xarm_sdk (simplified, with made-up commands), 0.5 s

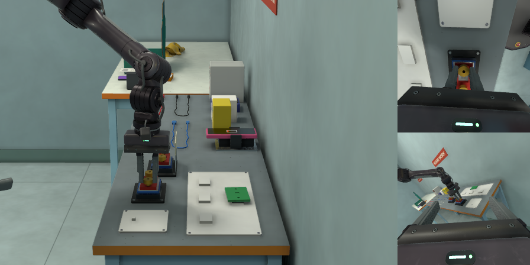R 306 -183 249, 51 86 -7, 76 -49 -44, 110. L 431 309 51, 0 0 -100, -98 -21 0, 23. Base. Camera 963 -1161 651, -25 92 -29, 96 26 0
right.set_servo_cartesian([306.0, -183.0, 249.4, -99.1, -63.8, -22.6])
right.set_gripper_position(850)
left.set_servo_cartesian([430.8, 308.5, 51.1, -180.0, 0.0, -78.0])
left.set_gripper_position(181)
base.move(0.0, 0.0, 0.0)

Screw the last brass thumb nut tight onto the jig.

right.set_servo_cartesian([306.2, -182.9, 249.4, -99.0, -63.7, -22.7])
left.set_servo_cartesian([431.5, 307.4, 51.5, -180.0, 0.0, -99.8])
left.set_gripper_position(3)
base.move(-0.1, 0.1, 0.0)
